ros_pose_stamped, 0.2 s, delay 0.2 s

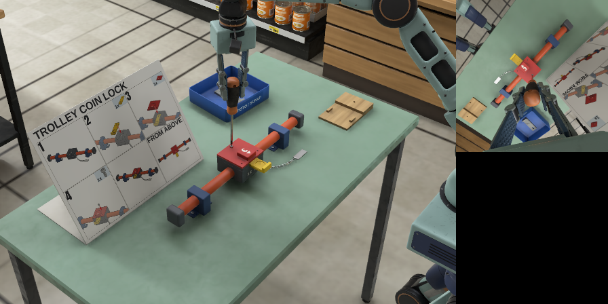R 620 141 1120, 0 1 -100, 52 85 1, 31. Base. Camera -248 1197 2025, 50 -60 -63, -77 -64 -1
pose: {position: {x: 0.6204, y: 0.1409, z: 1.1199}, orientation: {x: 0.271, y: 0.963, z: 0.004, w: 0.001}}
gripper: {position: 0.0310}
base: {forward: 0.0000, left: 0.0000, turn_left: 0.000}

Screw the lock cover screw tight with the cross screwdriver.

pose: {position: {x: 0.6207, y: 0.1408, z: 1.1156}, orientation: {x: 0.272, y: 0.962, z: 0.003, w: 0.000}}
gripper: {position: 0.0212}
